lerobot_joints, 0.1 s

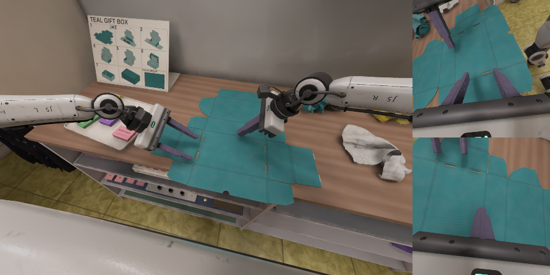R joints 99 33 -113 95 -74 43 -35, 519 -41 43, 15 47 -87, 99 -5 14, 0. L joints 87 67 -106 118 -69 35 -68, 420 125 44, 16 -70 -70, -95 7 -29, 66. Torso joints 360. Base. Head 11 52. Camera 144 15 462, 61 12 -78, 20 -98 0
{"right_j1.pos": 99.2, "right_j2.pos": 33.4, "right_j3.pos": -112.9, "right_j4.pos": 95.1, "right_j5.pos": -74.2, "right_j6.pos": 43.3, "right_j7.pos": -35.3, "right_grip.pos": 0, "left_j1.pos": 86.9, "left_j2.pos": 67.3, "left_j3.pos": -106.2, "left_j4.pos": 118.0, "left_j5.pos": -69.1, "left_j6.pos": 35.1, "left_j7.pos": -68.2, "left_grip.pos": 51, "t1.pos": 359.8, "forward.pos": 0.0, "left.pos": 0.0, "turn_left.pos": 0.0, "pan.pos": 11.5, "tilt.pos": 51.7}

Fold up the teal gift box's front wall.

{"right_j1.pos": 99.0, "right_j2.pos": 28.1, "right_j3.pos": -112.8, "right_j4.pos": 95.9, "right_j5.pos": -70.2, "right_j6.pos": 43.3, "right_j7.pos": -30.5, "right_grip.pos": 0, "left_j1.pos": 79.7, "left_j2.pos": 74.2, "left_j3.pos": -107.0, "left_j4.pos": 128.6, "left_j5.pos": -71.4, "left_j6.pos": 23.1, "left_j7.pos": -75.7, "left_grip.pos": 51, "t1.pos": 358.5, "forward.pos": 0.1, "left.pos": 0.0, "turn_left.pos": 0.0, "pan.pos": 11.6, "tilt.pos": 51.5}
